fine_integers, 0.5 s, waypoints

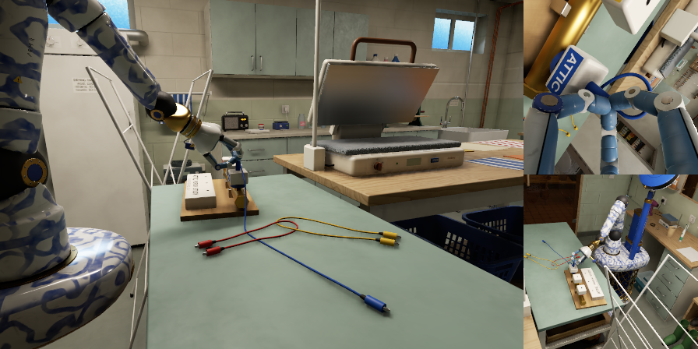R 516 229 147, 80 12 -59, 59 5 81, 1, tips 0 -8 131, 9 1 134, -7 2 134. Base. Camera 302 -601 298, 32 92 -23, 94 -33 -1
51647,22908,14658,15910,17730,9309,58,0,-849,13088,870,94,13432,-747,155,13450,0,0,0

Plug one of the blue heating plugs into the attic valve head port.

51534,22838,15010,15902,17719,9325,1258,0,-1367,13246,1285,882,13206,-1210,699,13245,-2,-4,0
